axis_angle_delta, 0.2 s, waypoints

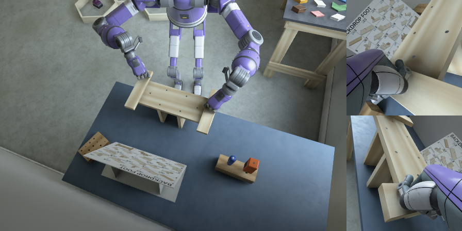R 504 -182 177, 4 1 -100, 82 57 4, 0, tips 37 80 82, 20 42 64, 6 38 62, -10 38 59. L 663 198 178, 3 -1 -100, -64 77 -3, 0, tips 37 -81 83, 20 -43 64, 5 -40 63, -10 -38 59. Base. Camera 1165 132 1194, -40 -11 -91, -11 99 -8

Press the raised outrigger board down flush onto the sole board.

right position: -0.3 -0.1 -2.2; rotation: -0.29 0.96 0.01 3.0; thumb: -0.5 0.9 -0.2; index: 0.0 0.0 0.0; middle: 0.0 0.1 0.2; ring: 0.0 0.0 0.0
left position: -0.1 0.1 -1.3; rotation: 0.26 0.92 -0.30 1.7; thumb: -0.1 0.0 0.1; index: 0.0 0.0 0.0; middle: 0.0 0.0 0.0; ring: 0.0 0.0 0.0
base: 0.0 0.0 0.0
